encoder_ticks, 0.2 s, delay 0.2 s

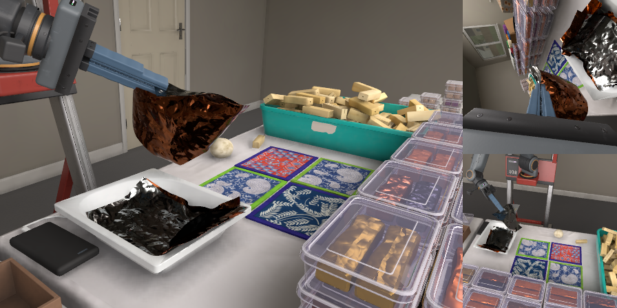R joints 32 23 123 80 68 -31, 602 -47 252, 54 74 -40, -53 -7 -84, 2. Torso joints 591. Camera 1018 -476 352, -50 79 -34, 84 55 4
2411,2315,3448,2957,2823,1699,2,591

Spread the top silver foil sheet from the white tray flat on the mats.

2288,2389,3342,2922,2866,1721,4,591
